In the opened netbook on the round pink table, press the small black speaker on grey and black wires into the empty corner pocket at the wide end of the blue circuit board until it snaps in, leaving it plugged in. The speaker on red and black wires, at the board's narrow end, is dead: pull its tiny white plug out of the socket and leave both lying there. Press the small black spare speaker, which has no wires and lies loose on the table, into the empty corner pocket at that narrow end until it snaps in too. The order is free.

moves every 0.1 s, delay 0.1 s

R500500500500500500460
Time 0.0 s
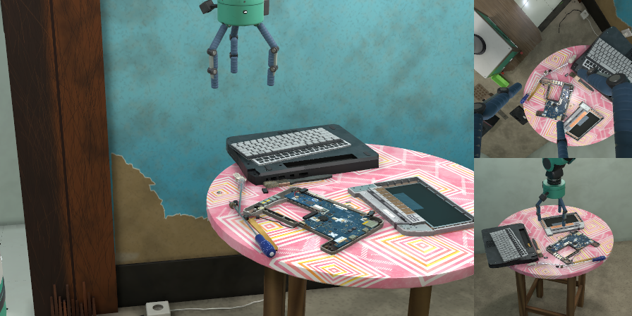C522 R502631675500600500482500598128e426490598

R501501500500502500460
R502504499500504500460
R505508498500507500500
R508512498500511500460
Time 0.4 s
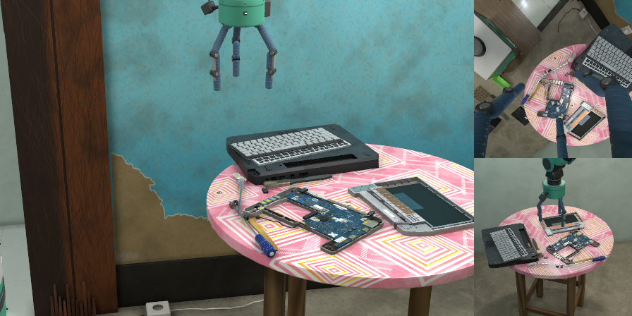C522 R503632675500600500486500599106e427490598

R511517498500516500460
R513522497500520500460
R517527496500525500460
R519531495500529499460
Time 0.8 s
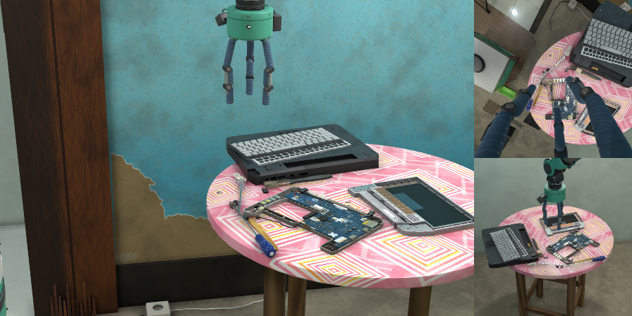C522 R508640674499600500511500599065e431494600

R521535495500531499464
R522537494501532499500
R523539494501533499500
R522540495500532499500
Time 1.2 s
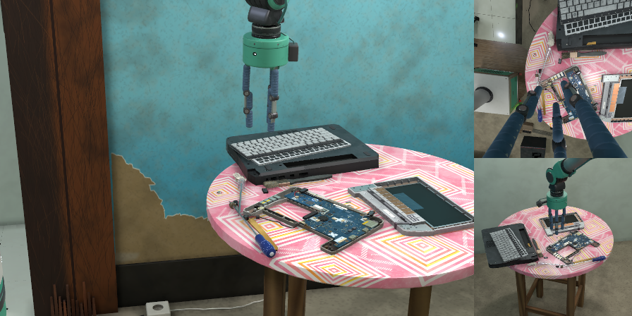C522 R517656672499600500555501584046e440504603

R520541495500530499500
R519543495500528499500
R516540496500525499500
R514536497500521499500
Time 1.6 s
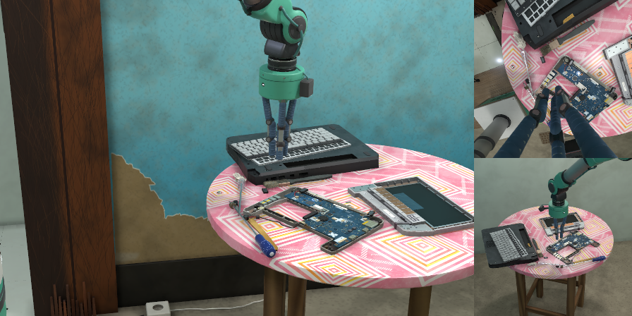C522 R525671671499600499583501556016e450517607

R511530497501517499500
R509526498501513499500
R506519499500509499500
R504513499500506499500
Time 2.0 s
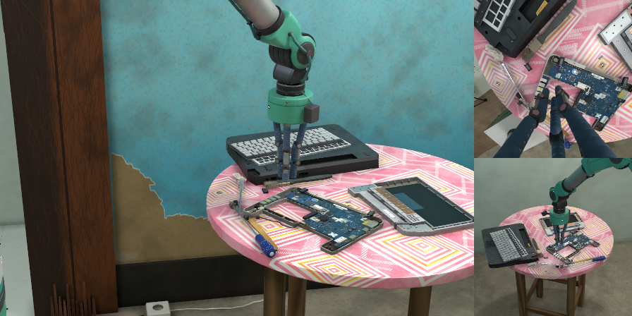C522 R530686670499600500595501531016e456527609

R502506499
hold
hold
hold
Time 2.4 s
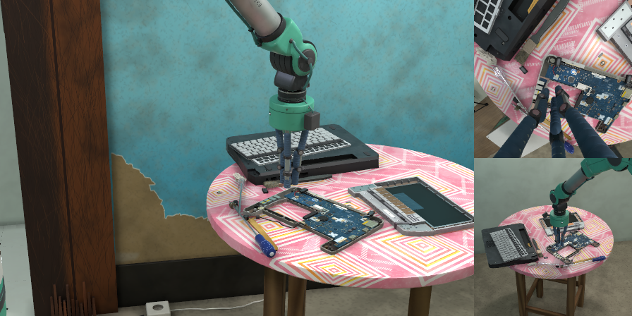C522 R531689670500600500596500527016e457530609

hold
R500500500500501500500
hold
R500500500500500500500
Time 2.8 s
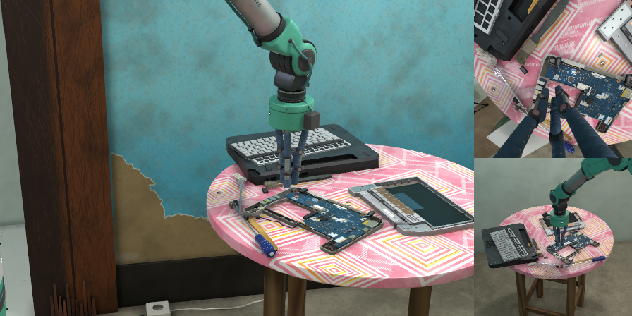C522 R531689670500600500596500527016e457530609

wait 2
R502503504
R504508508
R507515514
R509519516
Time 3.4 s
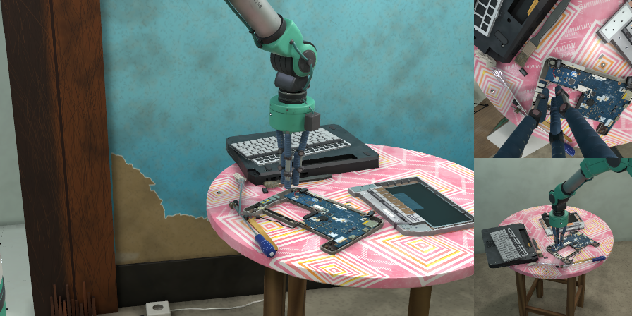C522 R532690672500600500596500527016e458532611

R508519513
R504516507
R501509502
R501505501
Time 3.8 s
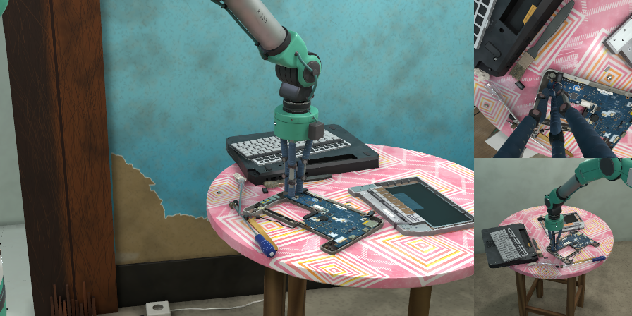C522 R534697677500600499596501527016e460541615

hold
hold
R499500499500500500484
hold
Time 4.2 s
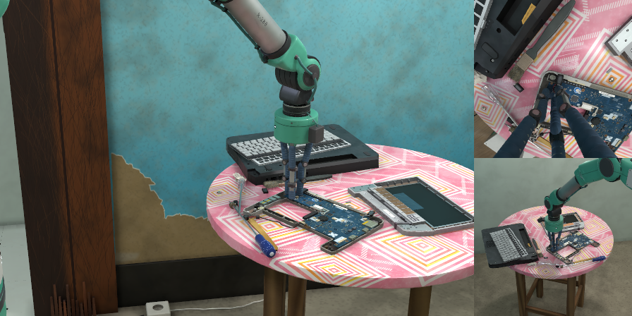C522 R535699677500600500596500527016e460542615

hold
R500500500
hold
hold
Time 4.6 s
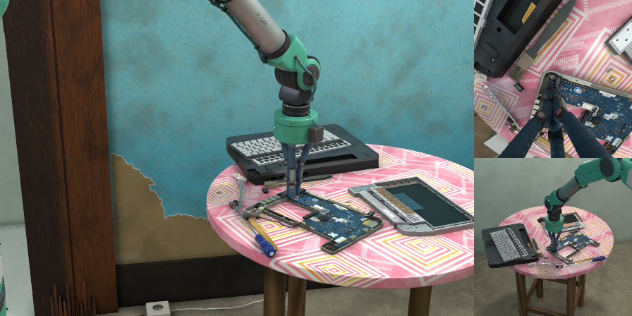C522 R534699677500600500596500527002e460542615

hold
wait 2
R499500501
R498500502
R498500503
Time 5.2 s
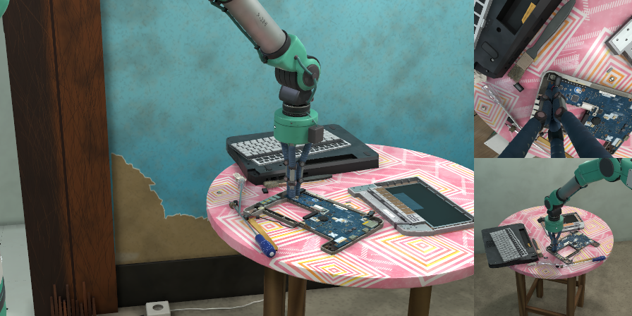C522 R534699677500600500596500527002e460542615

R498500502
R498500502
hold
hold
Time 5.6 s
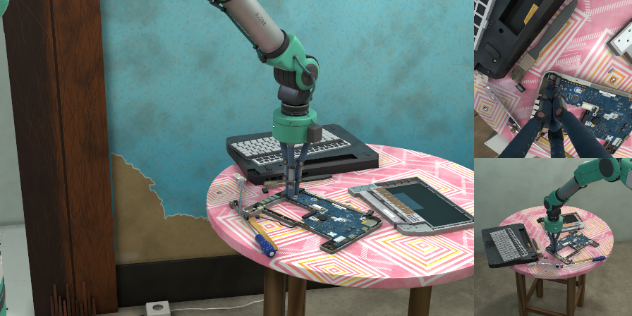C522 R534699678500600500596500527002e460542615

hold
R500500500500500500510
R500500500500500500508
R500499500
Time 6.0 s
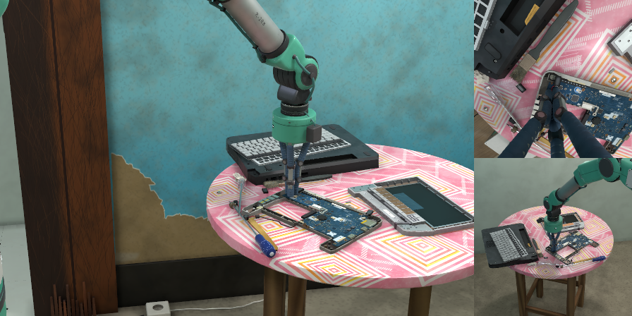C522 R533699678500600500596500527002e460542615

hold
hold
hold
R501499499
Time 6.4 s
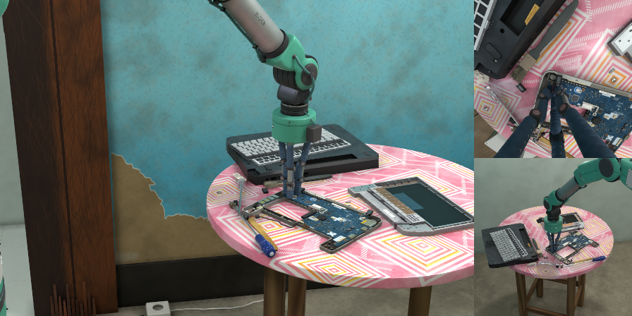C522 R533699678500600500596500527014e460542615

hold
R500500500500500500486
hold
R500501500
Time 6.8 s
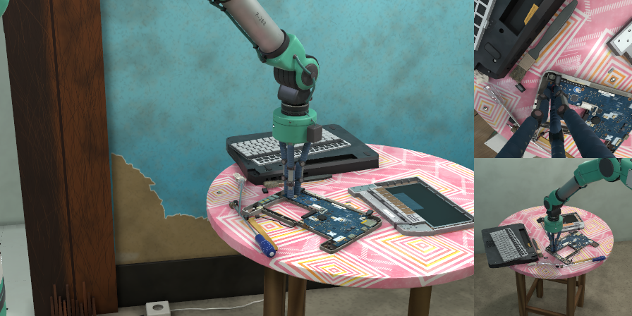C522 R534699678500600500596500527011e460542615

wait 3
R500500500500500500510
R500500500500500500508
hold
hold
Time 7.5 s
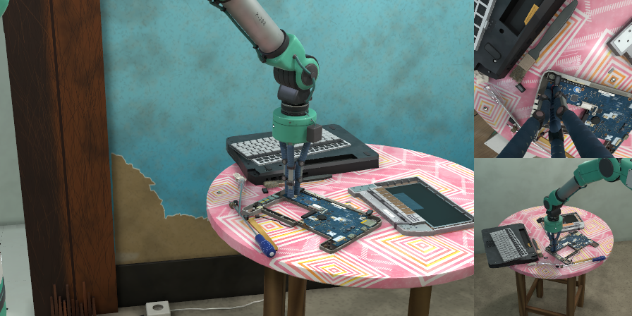C522 R534699678500600500596500527006e460542615

hold
hold
hold
R499499501
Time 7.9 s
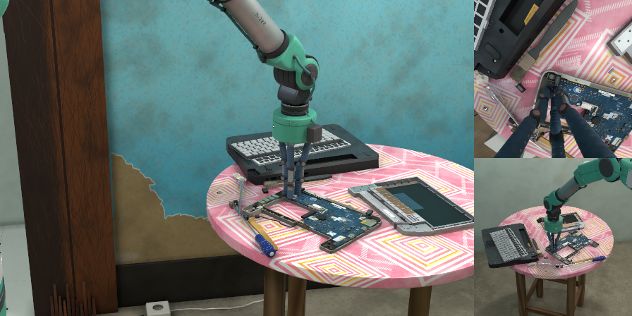C522 R534699678500600500596500527015e460542615

hold
R499499501
R500500500501500500485
hold
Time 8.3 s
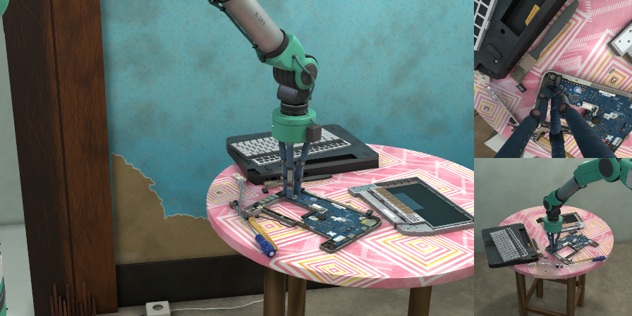C522 R533699678500600500596500527015e460542616

R500500500500500500500
hold
hold
hold
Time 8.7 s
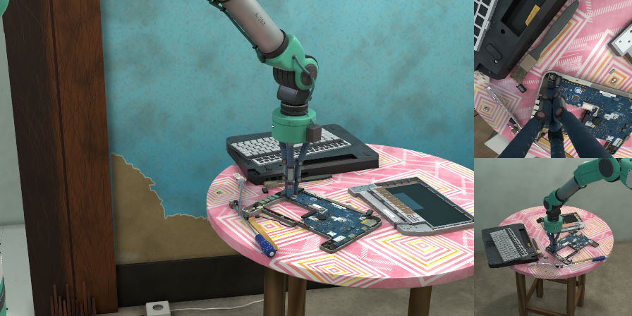C522 R533699678500600500596500527002e460542615

hold
hold
R499500500
R498500501
R498500502
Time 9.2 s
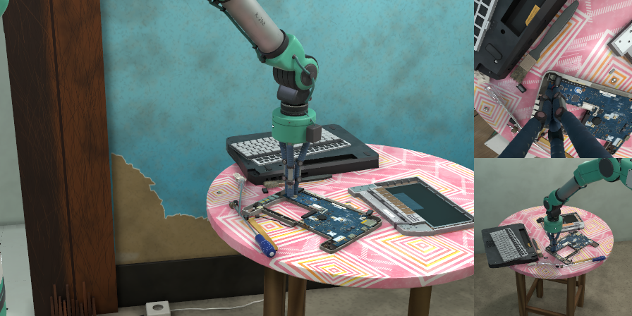C522 R533699678500600500596500527002e460542615

R498500503
R498500502
R498500502
hold
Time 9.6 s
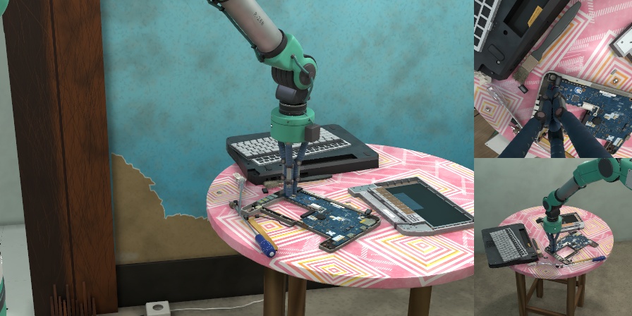C522 R533699679500600500596500527002e459542616

hold
hold
R500499500500500500512
hold
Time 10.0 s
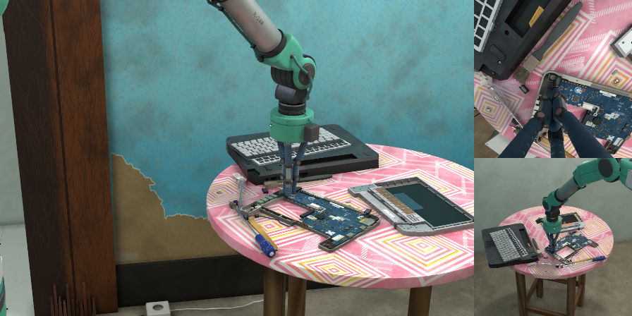C522 R532699679500600500596500527002e459542616

hold
hold
hold
R500500499500499500500
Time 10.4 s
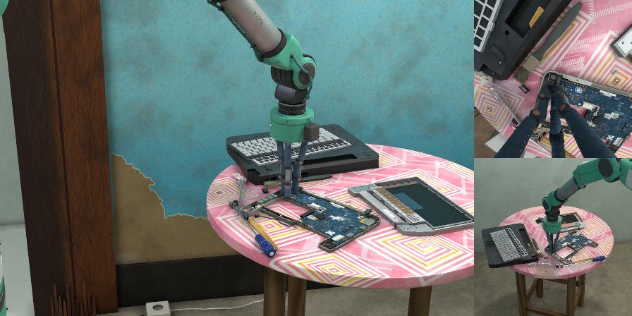C522 R532699679500600500596500527014e459542616

R501499498
R501499498500499500500
R500500499
hold
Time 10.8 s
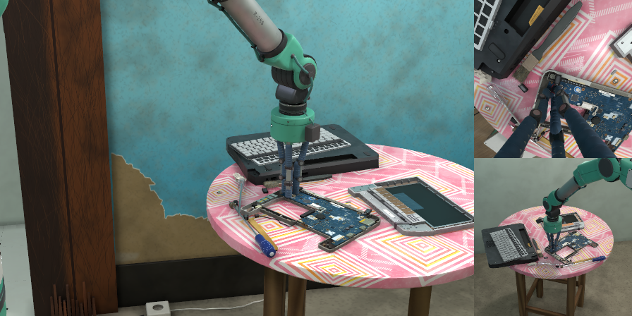C522 R533699679500600500596500528014e459542616

R500500500500500500485
hold
R500500500
hold
hold
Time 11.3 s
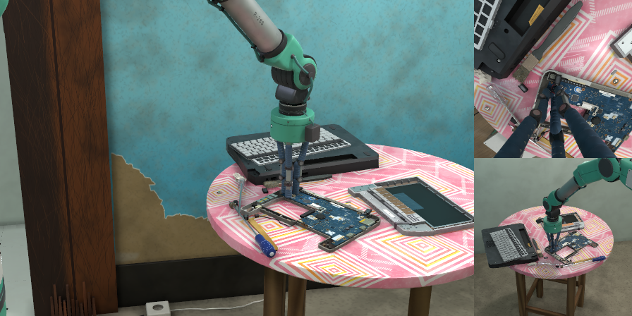C522 R532699679500600500596500528012e459542616

hold
hold
hold
hold
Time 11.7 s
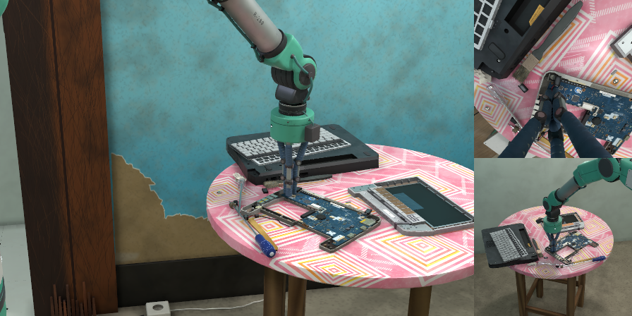C522 R532699679500600500596500528002e459542616

hold
R499500501
R498500502
R498500502
R498500502
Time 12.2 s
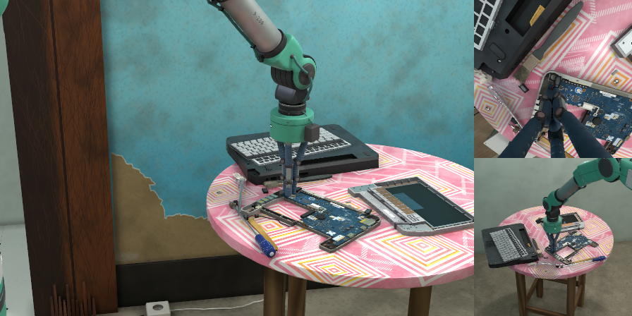C522 R532699679500600500596500528002e459542616

R498500502
hold
hold
hold
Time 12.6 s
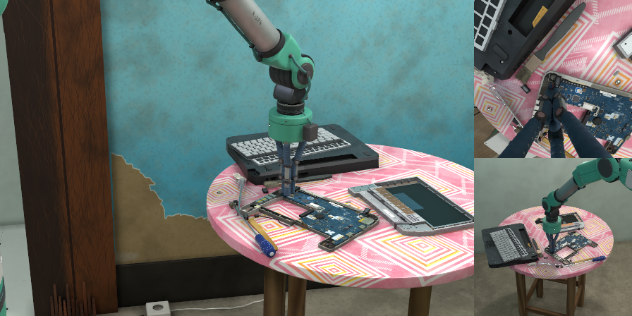C522 R531699680500600500596500528002e459542616

R500500500500500500512
R500499500
hold
hold
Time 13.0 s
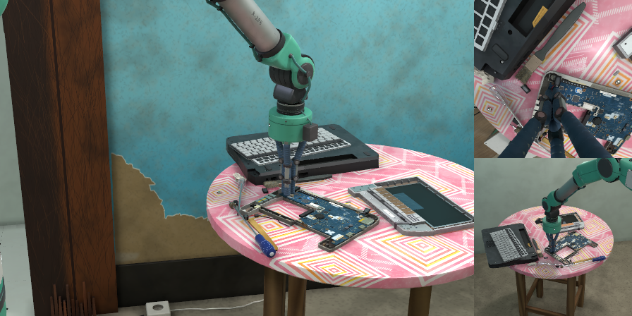C522 R531699680500600500596500528002e459542616

hold
hold
hold
R501500498
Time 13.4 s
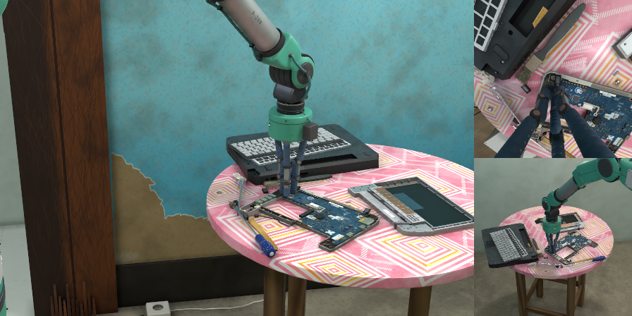C522 R531699680500600500596500528014e459541616

R501500497500499500500
R501500498
hold
R500500500
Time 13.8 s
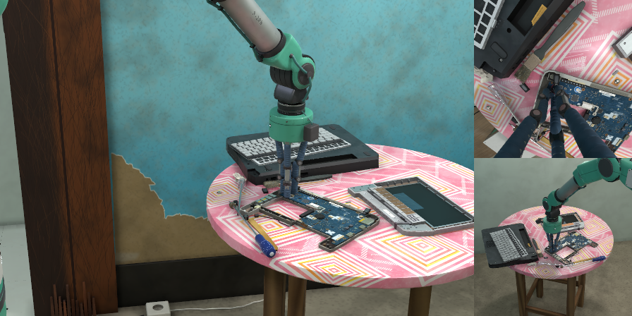C522 R532699679500600500596500529014e459541616

R500500500500500500486
hold
hold
R500500500
hold
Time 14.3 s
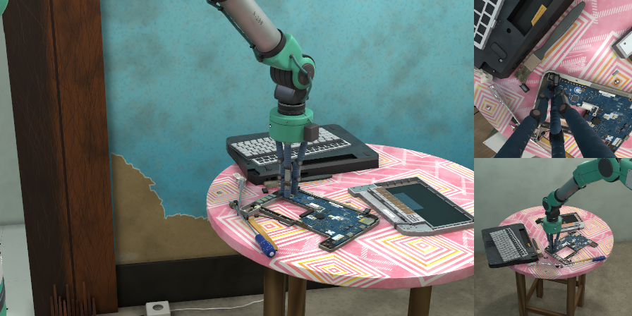C522 R532699679500600500596500529014e459541616

hold
hold
hold
hold
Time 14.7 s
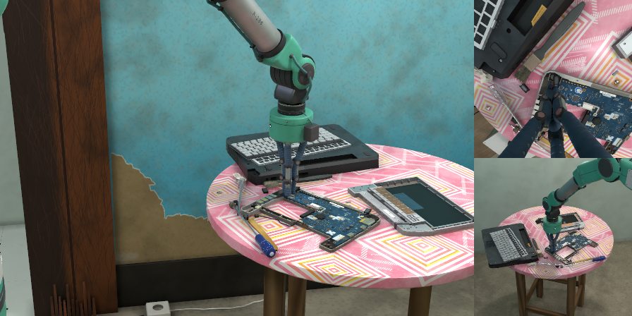C522 R532699679500600500596500529002e459542616

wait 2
R499500501
R498500502
R497500502
R498500502
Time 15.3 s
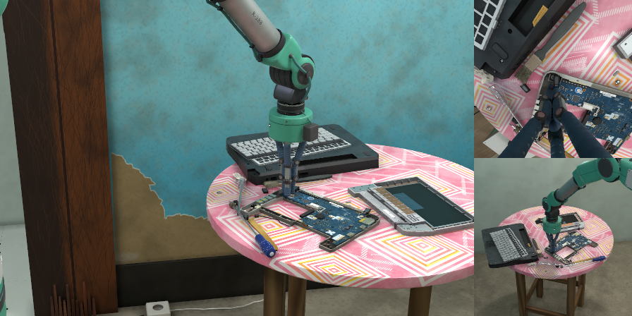C522 R531699680500600500596500529002e459541616

R498500502
hold
hold
hold
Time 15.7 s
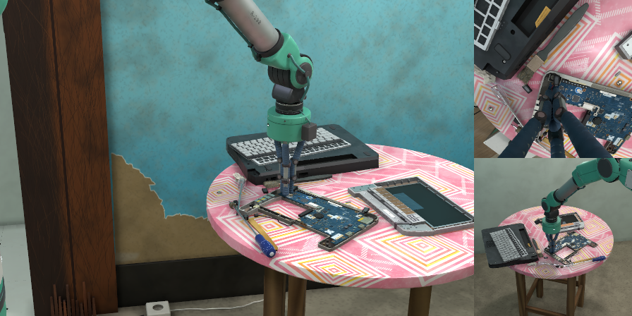C522 R531699680500600500596500529002e458541617

hold
hold
hold
hold
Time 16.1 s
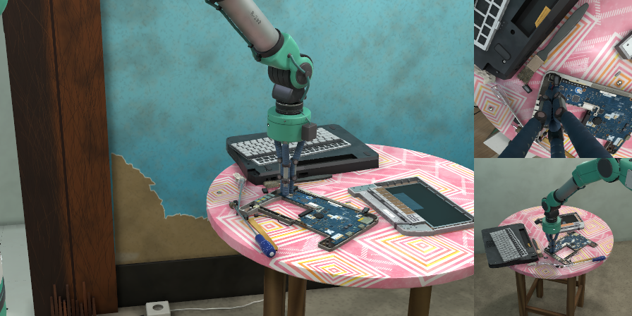C522 R531699680500600500596500529002e458541617

hold
hold
hold
R500499500500500500510
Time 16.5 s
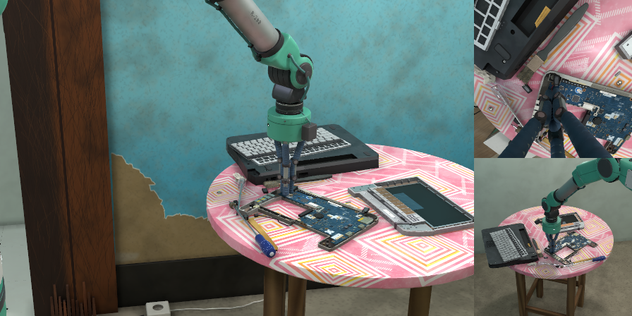C522 R531699680500600500596500529002e458541617

R500498500500500500509
R500497500
R500495500
R499491498
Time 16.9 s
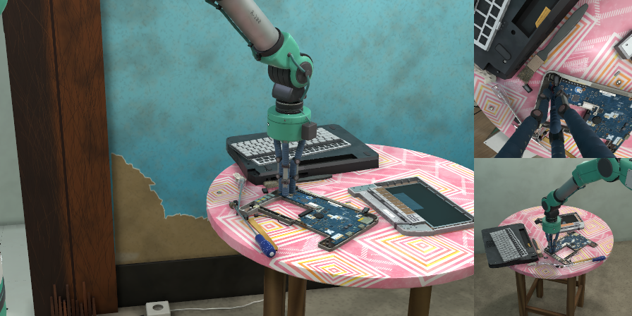C522 R531699680500600500596500529011e458541617

R498487496500500500512
R498483493
R497483492500499500500
R497485493
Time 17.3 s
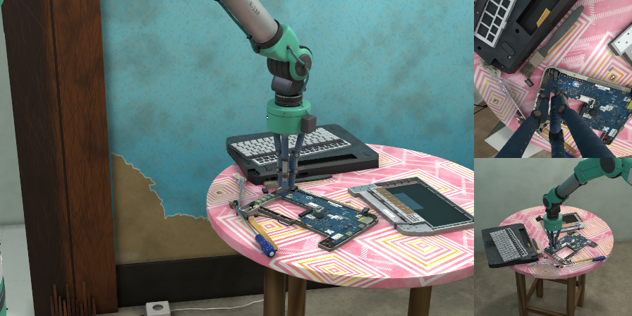C522 R530693678500600500596500529016e457537615

R497490494
hold
R500498499
hold
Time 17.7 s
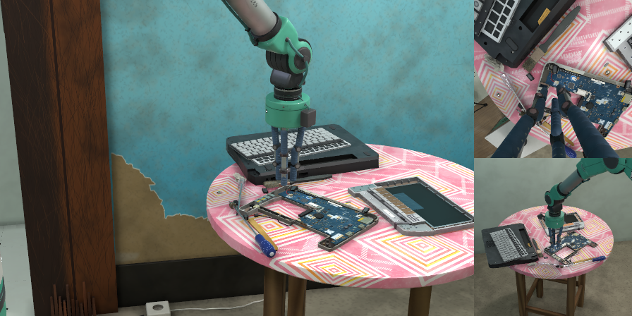C522 R529689676501600500595499530023e456532613

hold
hold
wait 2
R501501503500495500500
R504503506500488500500
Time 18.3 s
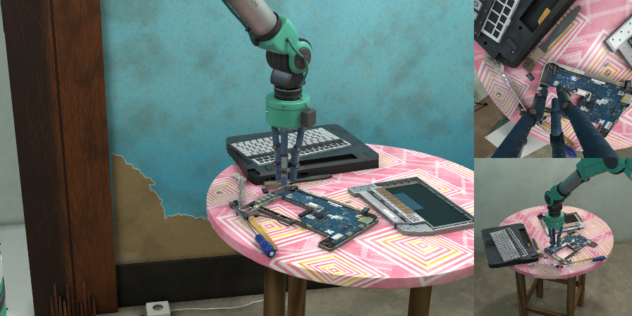C522 R529689676500600500595500530023e456532613

R507505510500480500500
R509506513500473500500
R510508515500469500500
R510509516500468500500
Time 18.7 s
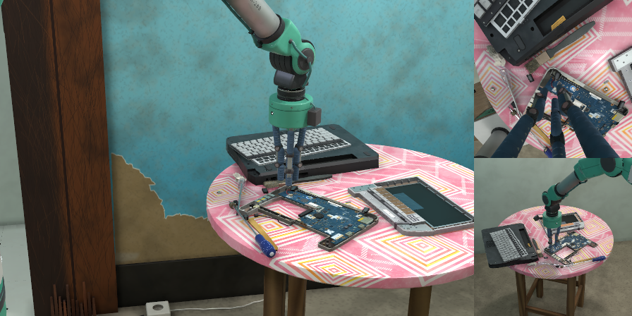C522 R532691680500600500584500555023e457537615

R510509515501471500500
R509509513501475500500
R506510508501483500500
R502510504500491500500
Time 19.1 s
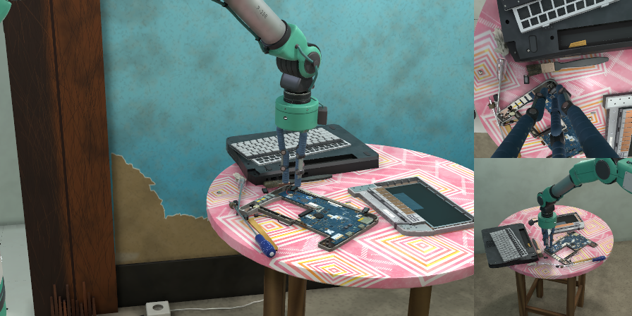C522 R536695687500600500553500585023e460545619

R501506501
R501504500500500500488
R501501500
hold
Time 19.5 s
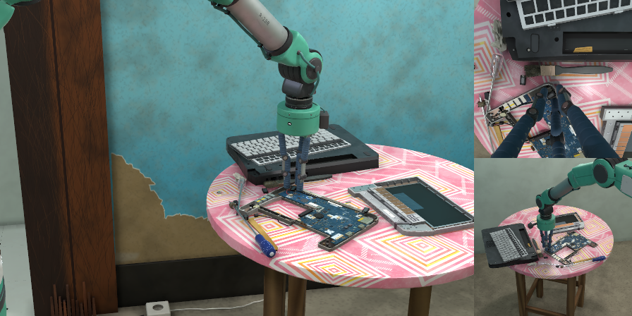C522 R536699688499600499546501589023e460548620

hold
hold
hold
hold
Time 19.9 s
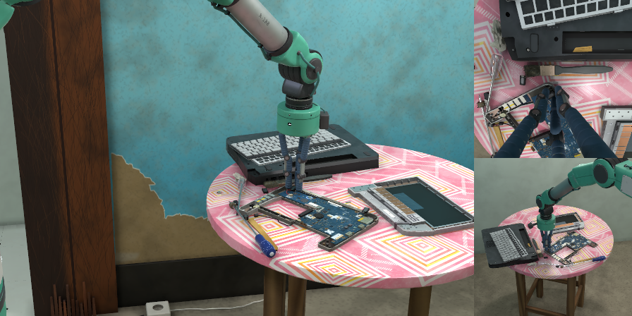C522 R536699688499600500546501589016e461548620

hold
R500499500501500500505
hold
hold
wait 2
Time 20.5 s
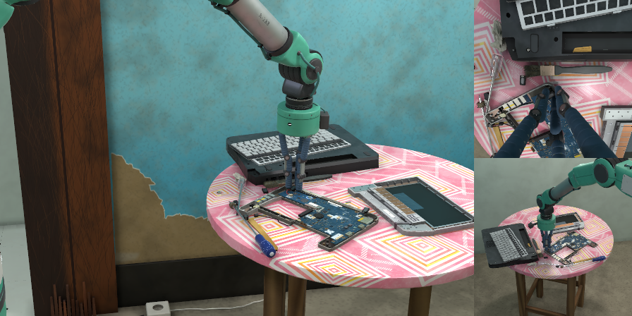C522 R536699688499600501546500589016e461548620

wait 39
R499499500
R498498501
R496497502
R495496502
R496495498
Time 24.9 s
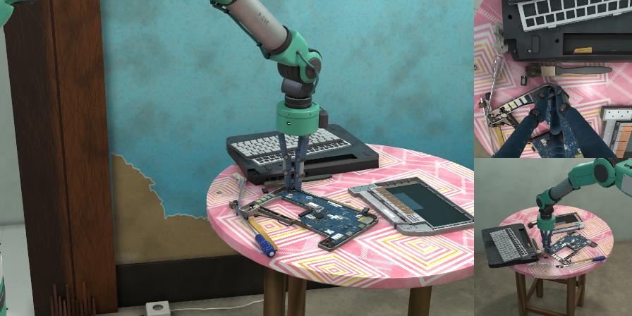C522 R536698688499600501546500589016e460547620

R499494494
R505496490
R511498488
R511503489
